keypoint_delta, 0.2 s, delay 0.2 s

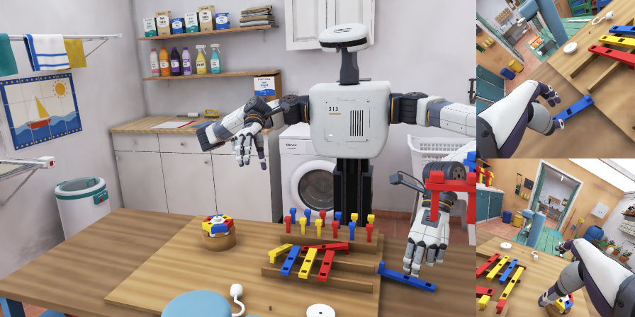R 22 321 1038, 5 87 -48, -48 -40 -78, 96, tips 15 -12 123, 23 106 124, 6 106 125, -10 40 66, -22 39 60. L 372 517 781, -9 99 5, 57 1 82, 32, tips 15 -23 125, 24 -70 125, 6 -71 125, -10 -40 66, -21 -39 60. Base. Camera 570, -2 28 96, 100 8 0

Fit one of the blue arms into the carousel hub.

R500500500t500500500i499500500m499500500r500500500l500500500 L500502500503501504498500496t500500500i500500500m500500500r500499500l500500499
